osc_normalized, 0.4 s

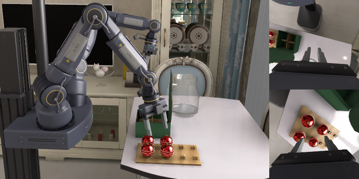R 487 -151 862, 21 -2 -98, 79 60 16, 72. L 421 347 1012, -21 -22 -95, -17 97 -18, 24. Base. Camera 451 -1414 1413, -5 96 -29, 100 5 1

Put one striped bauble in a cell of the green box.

[0.123, -0.285, -0.057, -0.016, -0.054, 0.189, -0.31, 0.001, -0.004, 0.001, 0.000, 0.000, 0.000, 0.57, 0.000, 0.000, 0.000]
